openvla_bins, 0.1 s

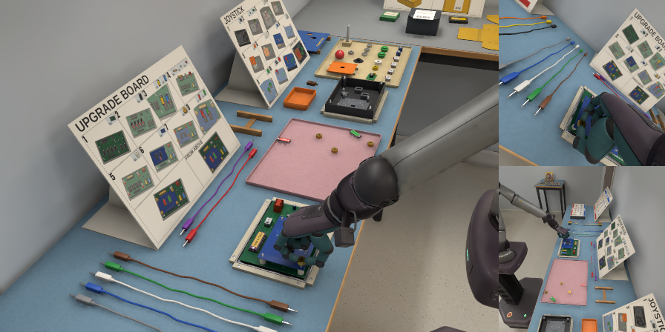R 97 180 887, 3 82 57, -93 -19 33, 4, tips 18 33 106, 18 59 108, 6 45 62, -10 42 56, -22 42 51. Base. Camera 693, -3 -82 -57

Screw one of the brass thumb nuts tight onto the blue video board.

128 129 129 128 128 128 0 128 128 128 128 128 128 128 128 128 128 128 128 128 128 128 128 128 128
